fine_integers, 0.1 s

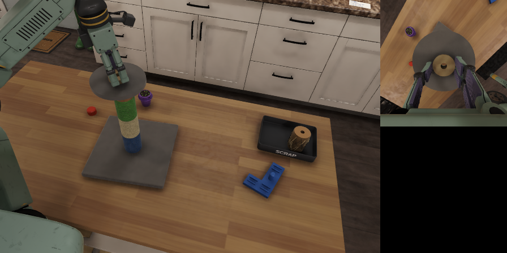R 656 -68 342, 8 -12 -99, -83 -55 0, 48. Base. Camera 82 -333 806, 67 7 -74, 14 -99 4
65565,-6830,34231,27039,-14521,1926,4833,0,0,0

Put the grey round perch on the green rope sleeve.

65542,-7641,34086,26949,-14541,2030,4245,-15,5,0
